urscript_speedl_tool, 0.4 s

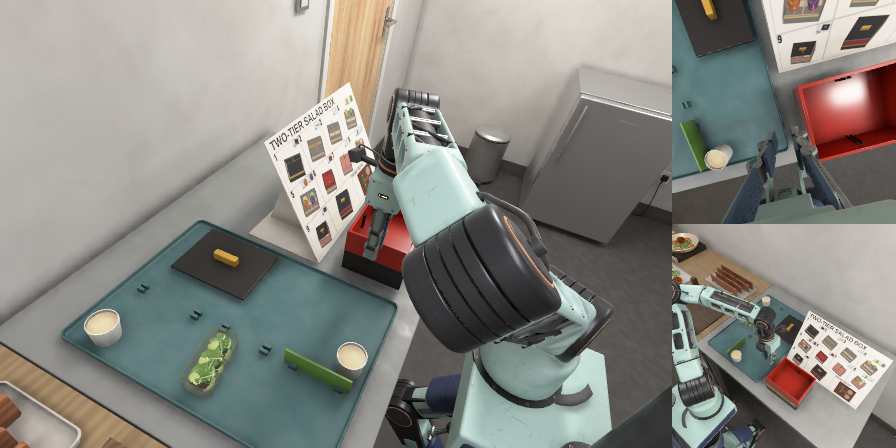R 141 521 571, -2 100 3, 41 -2 91, 25. Base. Camera 663, 8 64 76, 99 -12 0

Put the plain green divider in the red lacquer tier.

speedl(in_tool([-0.006, -0.253, 0.052, 0.03, -0.02, 0.02]), a=5)
rq_move(207)
set_base([0.000, 0.000, 0.000])
